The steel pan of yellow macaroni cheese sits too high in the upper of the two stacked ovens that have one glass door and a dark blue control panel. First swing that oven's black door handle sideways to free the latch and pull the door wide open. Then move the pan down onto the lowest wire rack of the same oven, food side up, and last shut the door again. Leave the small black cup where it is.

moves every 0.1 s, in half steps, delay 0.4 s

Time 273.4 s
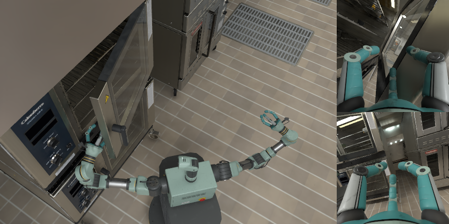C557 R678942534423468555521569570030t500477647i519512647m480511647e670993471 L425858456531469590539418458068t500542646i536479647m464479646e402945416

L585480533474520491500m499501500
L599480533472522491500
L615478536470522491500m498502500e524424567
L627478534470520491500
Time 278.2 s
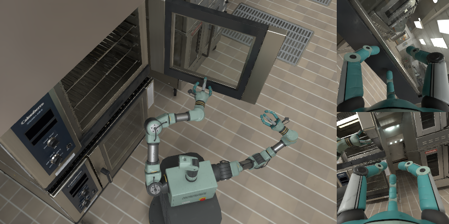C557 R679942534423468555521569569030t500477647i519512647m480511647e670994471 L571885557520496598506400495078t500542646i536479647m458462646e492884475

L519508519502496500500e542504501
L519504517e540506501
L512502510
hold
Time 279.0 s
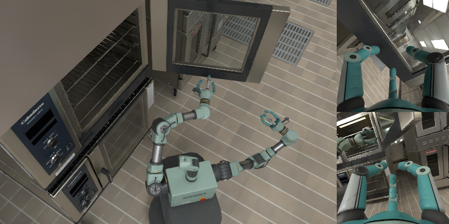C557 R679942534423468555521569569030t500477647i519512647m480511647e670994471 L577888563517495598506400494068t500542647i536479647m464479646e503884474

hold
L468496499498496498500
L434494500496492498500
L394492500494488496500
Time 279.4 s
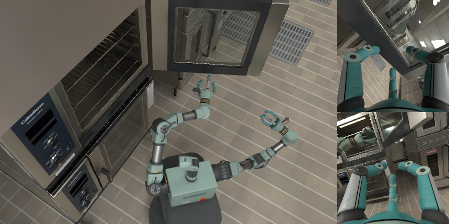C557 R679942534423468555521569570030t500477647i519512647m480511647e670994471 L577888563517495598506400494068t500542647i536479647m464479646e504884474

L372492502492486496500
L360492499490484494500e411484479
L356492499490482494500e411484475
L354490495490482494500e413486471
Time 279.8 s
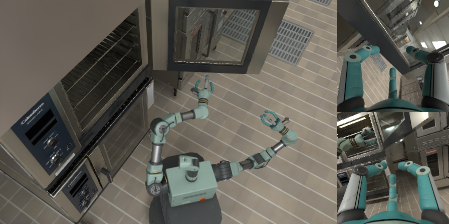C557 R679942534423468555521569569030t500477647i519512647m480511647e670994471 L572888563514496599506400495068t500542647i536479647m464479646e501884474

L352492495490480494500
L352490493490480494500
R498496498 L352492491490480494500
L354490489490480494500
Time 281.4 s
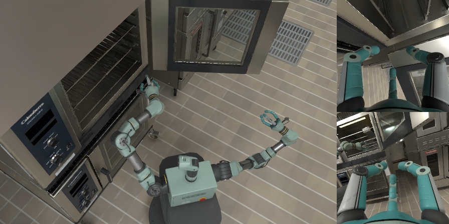C557 R679942534423468555521569570030t500477647i519512647m480511647e670993471 L479884557473518594486402515068t500542647i536479647m464479646e448881451

L425490471494484494500
L455494482
hold
hold
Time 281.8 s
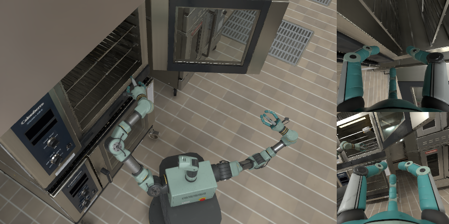C557 R679942534423468555521569570030t500477647i519512647m480511647e670993471 L457882552462524589478404517068t500542647i536479647m464479646e440883444

hold
L498496496
hold
hold
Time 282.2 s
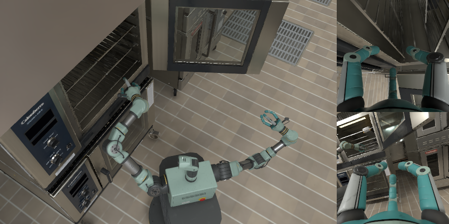C557 R679942534423468555521569570030t500477647i519512647m480511647e670993471 L450882549458527587475405518068t500542647i536479647m464479646e437884441

hold
R498492498 L498494498
R498486498e500488500 L498488498e504486502
R498476498e500478500 L498478498e504476502
R498466498e500468500 L498468496e502466502
R498458496e500458500 L500458496e502460504
R498448498e500450500 L498450496e502452504
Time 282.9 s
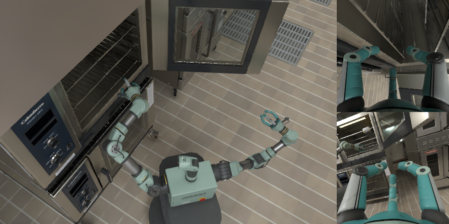C557 R679942534423468555521569569030t500477647i519512647m480511647e670993471 L450882549458527586475405518068t500542647i536479647m464479646e437884441

R498438498e500442502 L498440498e504444504
R498430498e502436504 L498432498e504440504
R498428496e502434504 L498428496e506438504
R498430496e502436502 L498430496e504440504
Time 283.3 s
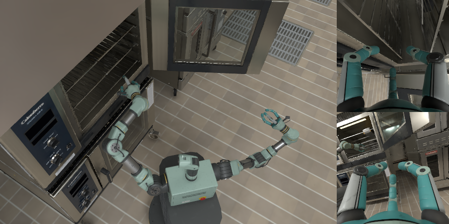C557 R679936534423468555521569570030t500477647i519512647m480511647e670989471 L450876549458527587475405518068t500542647i536479647m464479646e438879441

R498434498e500440502 L498436496e502442504
R498438498e500442502 L498440498e502444504
R498440498e500442502 L498442498e502444504
R498442498e500444500 L498444498e500444504
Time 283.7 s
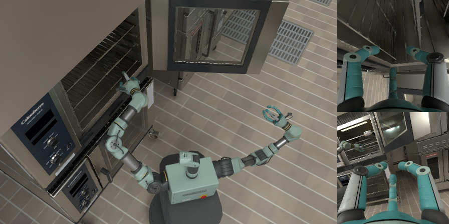C557 R679926534423468555521569570030t500477647i519512647m480511647e670980472 L450866549458527586475405518068t500542647i536479647m464479646e438870441

R498442496e500442500 L498442496e500444504
R498440496e500442500 L498440496e500444504
R498440496e500442500 L498442496e500444504
R498438498e500442502 L498440496e502444504
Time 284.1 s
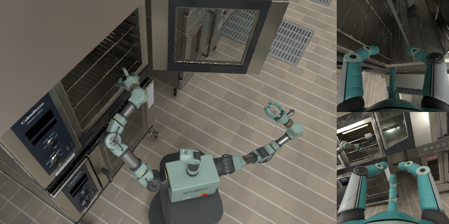C557 R679916534423468555521569569030t500477647i519512647m480511647e671970472 L450856549458527586475405518068t500542647i536479647m464479646e438861441

R498440498e500442502 L498442496e502444504
R498438498e500442502 L498440496e502444504
R498440498e500442502 L498442498e502444504
R498442498e500444500 L498444498e502444504
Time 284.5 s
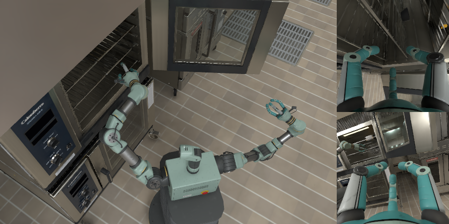C557 R679907534423468555521569570030t500477647i519512647m480511647e671961472 L450847549458527587475405518068t500542647i536479647m464479646e438851441

R498442496e500444500 L498442498e502444504
R498442496e500444500 L498442496e502444504
R498440496e500442502 L498440496e502444504
R498442498e500442502 L498442496e500446504
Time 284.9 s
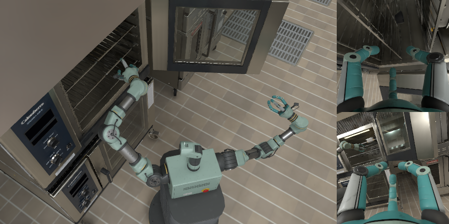C557 R679898534423468555521569569030t500477647i519512647m480511647e671952472 L450838549458527587475405518068t500542647i536479647m464479646e438842441

R498440498e500442502 L498442496e500446504
R498440498e500442502 L498442496e502446504
R498442496e500444500 L498446496e502446504
R498440496e500444502 L498442496e502446504
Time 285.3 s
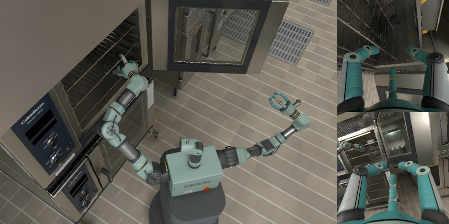C557 R679889534423468555521569569030t500477647i519512647m480511647e671943472 L450829549458527587475405518068t500542647i536479647m464479646e438833441

R498442496e500444502 L498442496e502446504
R498444498e500444502 L496442496e502446504
R498444498e500444500 L498444498e502446504
R498442498e500444500 L498444498e502446506
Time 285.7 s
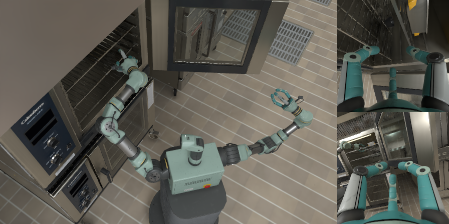C557 R679880534423468555521569569030t500477647i519512647m480511647e671934472 L450820549458527586475405518068t500542647i536479647m464479646e438824441

R498440496e500442502 L498442496e502446506
R498440496e500442502 L498442496e502446504
R498442496e500444502 L496444496e502446504
R498446496e500446500 L496448496e500448504
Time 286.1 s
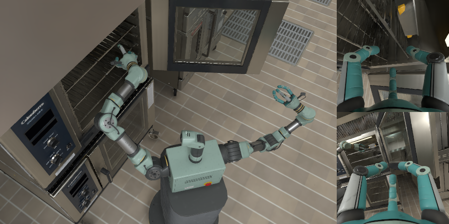C557 R679871534423468555521569570030t500477647i519512647m480511647e671925472 L450811549458527587475405518068t500542647i536479647m464479646e438815440

R498452496e498450498 L498454496e498450504
R498462498e498458498 L498464496e498456506
R498472498e498470500 L498474496e498470506
Le500484506
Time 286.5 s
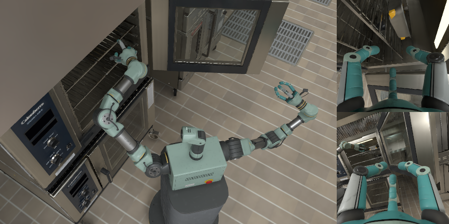C557 R679863534423468555521569570030t500477647i519512647m480511647e671916472 L450803549458527586475405518068t500542647i536479647m464479646e438807441

hold
hold
hold
R498494496 E494500
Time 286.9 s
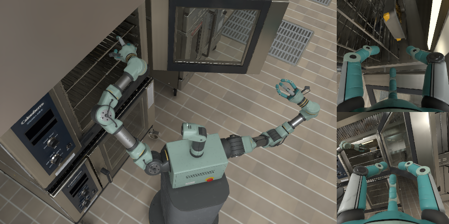C557 R679857534423468555521569569030t500477647i519512647m480511647e670909471 L450797549458527587475405518068t500542647i536479647m464479646e438799440

E473502
E441504
E407507
E380509
E365510
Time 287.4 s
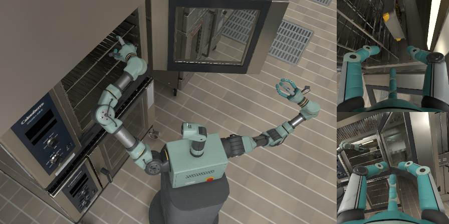C557 R679857534423468555521569569030t500477647i519512647m480511647e670908471 L450797549458527586475405518068t500542647i536479647m464479646e437798441

E366510
E382509
E412507
E448504
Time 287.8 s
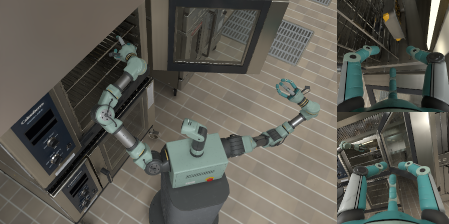C557 R679857534423468555521569569030t500477647i519512647m480511647e670908471 L450797549458527587475405518068t500542647i536479647m464479646e437798440

hold
hold
hold
hold
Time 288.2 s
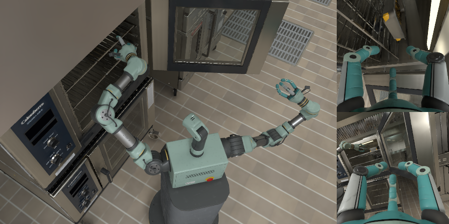C557 R679857534423468555521569569030t500477647i519512647m480511647e670908471 L450797549458527587475405518068t500542647i536479647m464479646e437798441

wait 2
Lt500498501m500500501
Lt500488503i498501503m507504502
Lt500465502i489504506m511507507
Lt500446494i480508508m515510508
Lt500438481i480507506m516510506
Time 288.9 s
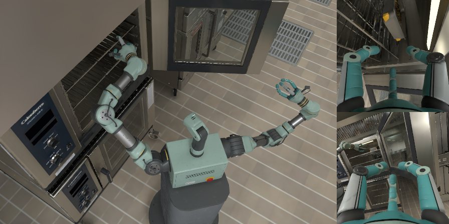C557 R679857534423468555521569569030t500477647i519512647m480511647e670908471 L450797549458527587475405518068t500542647i536479647m464479646e437798440

hold
Lt500478487
Lt500496497i495503499m502502500
Lt500503502i495504495m506503495
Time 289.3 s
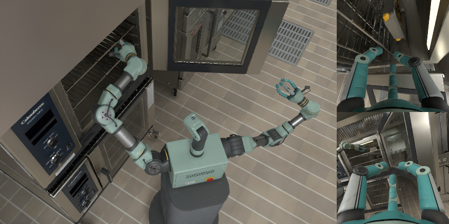C557 R679857534423468555521569569030t500477647i519512647m480511647e670908471 L450797549458527587475405518026t500500648i526482654m473485655e437798440

Lt500518511i495506482m509505481
Lt500525513i500504464m503501463
Lt500525511i506500459m495496462
Lt500520508i507496470m493495473
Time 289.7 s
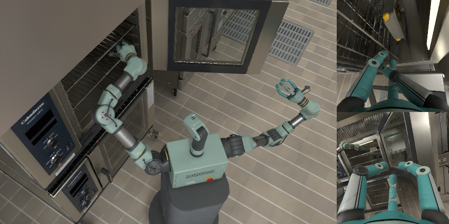C557 R679857534423468555521569569030t500477647i519512647m480511647e670908471 L450797549458527587475405518031t500469632i515487655m483491656e437798440

Lt500516508i499498483m498496485
Lt500506502i503498497m497497497
Li502499498m498498497
L492496501m499499496
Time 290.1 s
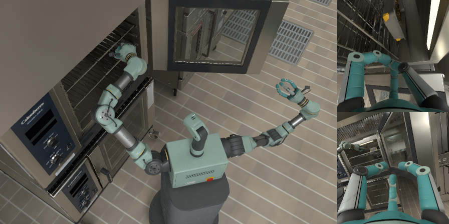C557 R679857534423468555521569569030t500477647i519512647m480511647e670908471 L450797549458527587475405518011t500489642i514493619m486494620e437798440

L473494511502498504500
L451490525505498509500
L426488540507498513500
L409484552509498518500
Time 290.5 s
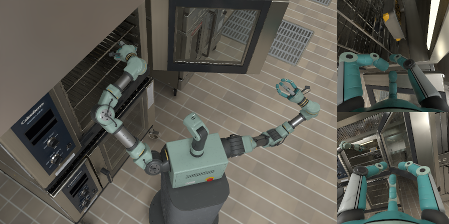C557 R679857534423468555521569569030t500477647i519512647m480511647e670908471 L450797549458527587475405518009t500500647i516491609m484491611e437798440

L398484556508496519500
L398482556509496520500
L404484551508496519500
L418486544509496518500
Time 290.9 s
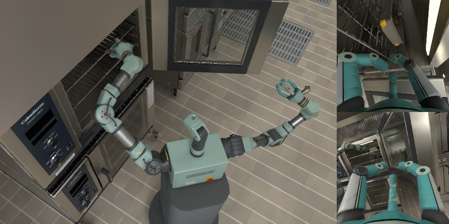C557 R679857534423468555521569569030t500477647i519512647m480511647e670908471 L442795554456523587480403515009t500500647i517490608m484491608e436800442

L435488532507498513500
L453490523505498509500
L471492510
L485496503
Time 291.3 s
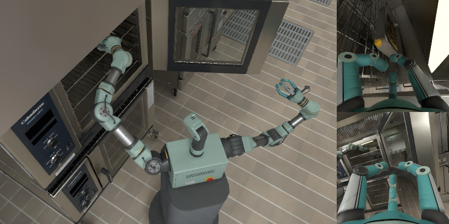C557 R679857534423468555521569569030t500477647i519512647m480511647e670908471 L426793564452515587490401511009t500500647i517490608m484491608e434805448

L494496498502500501500
hold
L498498496
hold
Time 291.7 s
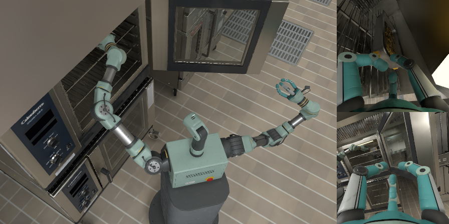C557 R679857534423468555521569569030t500477647i519512647m480511647e670908471 L419792568451510586495401509009t500500647i517490608m484491608e434809452

L490500510
L479500529
L471500546
L467502553498500499500
L472508544495500496500
L481516526489500494500
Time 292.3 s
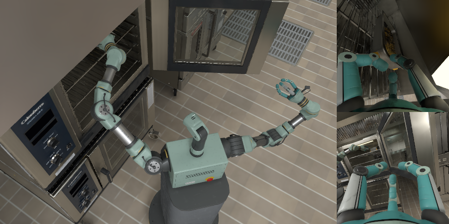C557 R679857534423468555521569569030t500477647i519512647m480511647e670908471 L419792569450510586495400508009t500500647i517490608m484491608e434809452

L491522498486500491500e517496514
L499520476486500491500e503490493
L500514456489500494500
L500508443
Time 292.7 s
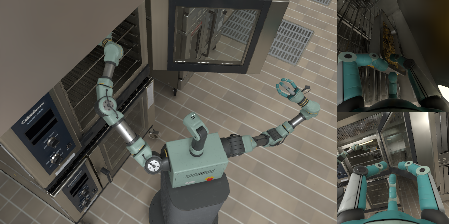C557 R679857534423468555521569569030t500477647i519512647m480511647e670908471 L414792577451511586495401510009t500500647i517490608m484491608e438811460

L497506433t500495497
L497506428
L494506428t500492496
L491504431t500492496
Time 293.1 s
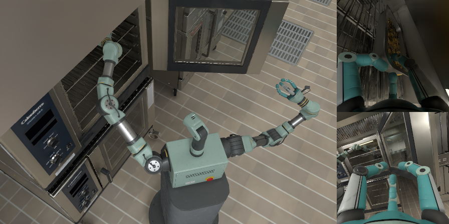C557 R679857534423468555521569569030t500477647i519512647m480511647e670909471 L414796576451519585491402516012t500505649i517490608m484491608e438810459

L491498431t500498499
L491496431
L493498430t500502501
L493498430
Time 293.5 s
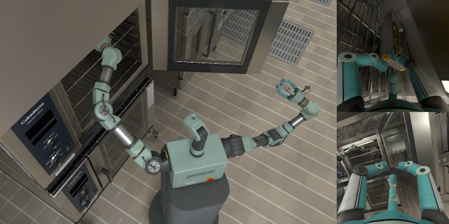C557 R679857534423468555521569570030t500477647i519512647m480511647e670908471 L414797566451520585490402518010t500501647i517490608m484491608e432809450

L490498430
L486500432
L485500433e478506448
L485498433
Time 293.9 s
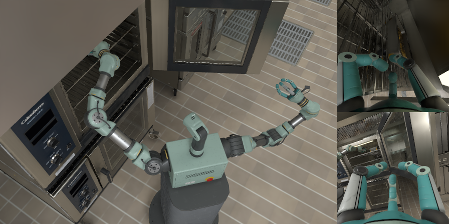C557 R679857534423468555521569570030t500477647i519512647m480511647e670908471 L413797555451520585490402518010t500499646i517490608m484491608e427809440

L485498433
L483500432e473526457
L480500432e472530462
L480498432500498500500e474534466
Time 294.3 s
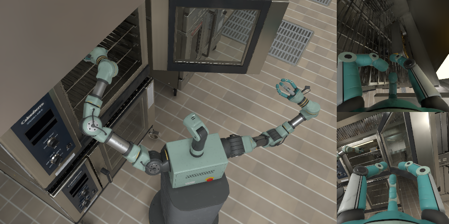C557 R679857534423468555521569570030t500477647i519512647m480511647e670908471 L411797545451520585490402518009t500500646i517490608m484491608e422811431

L478498435500500500500e474536466
L479498437500504500500e474540466
L484490451504506501500
L491482467509504505500
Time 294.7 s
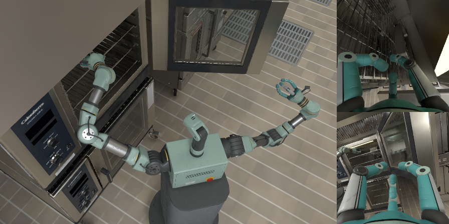C557 R679857534423468555521569570030t500477647i519512647m480511647e670908471 L409797534451520585490402518009t500500646i517490608m484491608e418814423

L500474477513502506500
L508468478516500508500
L516474464514500509500
L526482449e490518481
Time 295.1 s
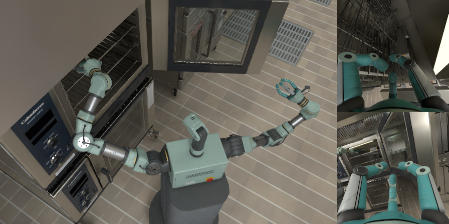C557 R679857534423468555521569570030t500477647i519512647m480511647e670908471 L406797525452520586490402518009t500500646i517490608m484491608e414820417

L528492443e490518481
L524496448e492516488
L516498464e495512493
hold
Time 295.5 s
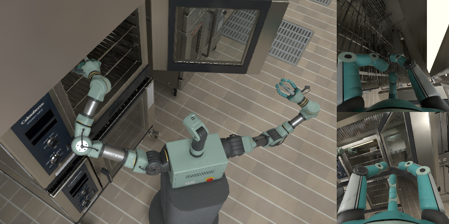C557 R679857534423468555521569569030t500477647i519512647m480511647e670908471 L406792521452511587495401510009t500500646i517490608m484491608e412823414

L502498491
hold
hold
hold
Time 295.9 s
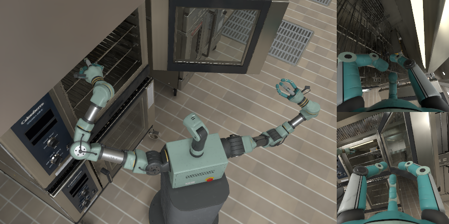C557 R679857534423468555521569570030t500477647i519512647m480511647e670908471 L411791513452509587496400508009t500500646i517490608m484491608e411825411

hold
L504498524
L509500556
L516500595501498498500
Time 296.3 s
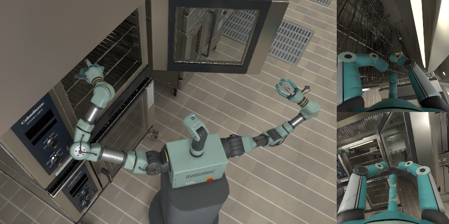C557 R679857534423468555521569569030t500477647i519512647m480511647e670908471 L411791513452510587496400509009t500500646i517490608m484491608e410826411

L519500619
L523500630
L524500633e544460605
L524498633
L522498631500498500500
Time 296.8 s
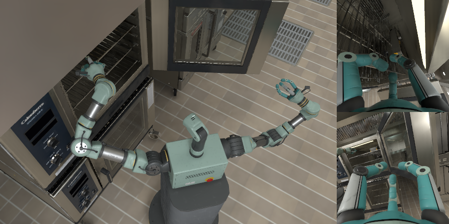C557 R678856534423468555521569570030t500477647i519512647m480511647e670908471 L412791520452510587496400509009t500500646i517490608m484491608e412823416

L521500630
L519500626
L506502613
L494500596
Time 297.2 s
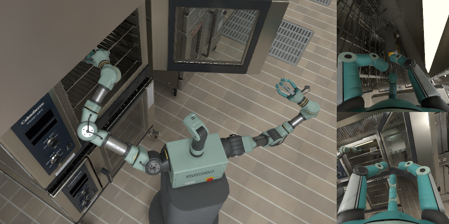C557 R679857534423468555521569569030t500477647i519512647m480511647e670908471 L416791542451510587495400509009t500500646i517490608m484491608e419817432

L481500575
L473500558
L471500549
L473498540
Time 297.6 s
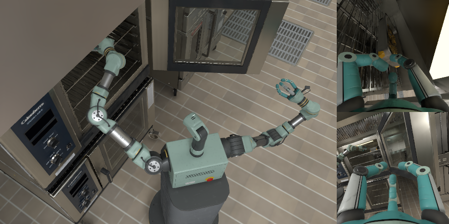C557 R679857534423468555521569569030t500477647i519512647m480511647e670908471 L419792563451510586495401509009t500500646i517490608m484491608e428814450

L481500526502500501500
hold
L494498501
hold
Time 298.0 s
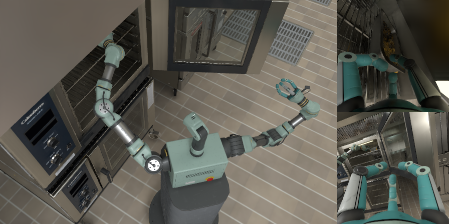C557 R679857534423468555521569569030t500477647i519512647m480511647e670908471 L416792575451510586495401509009t500500646i517490608m484491608e434816460

hold
hold
hold
L498506499498500499500
